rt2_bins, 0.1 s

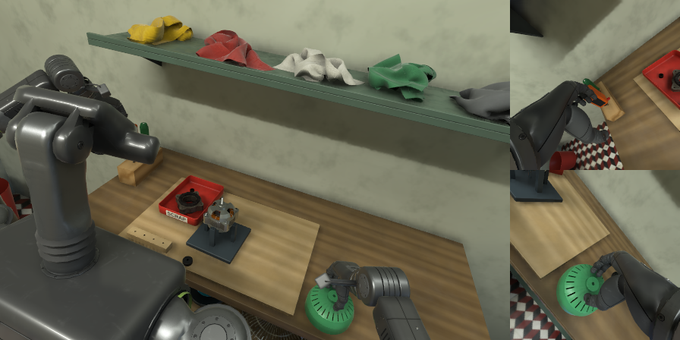R 367 -396 72, 0 0 -100, 94 34 0, 44, tips 15 17 124, 24 76 126, 6 76 125, -10 40 66, -21 39 59. L 500 376 255, 0 0 -100, -100 0 0, 69, tips 15 -5 124, 21 -89 125, 5 -89 125, -12 -89 122, -27 -91 109. Base. Camera -126 -300 711, 79 24 -56, 36 -93 11

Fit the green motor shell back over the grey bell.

0 128 128 128 128 128 128 175 128 133 128 128 123 128 128 124 128 128 128 128 128 128 128 128 128 128 128 128 128 70 128 128 128 128 128 128 128 128 128 128 128 128 128 128 128 128 128 128
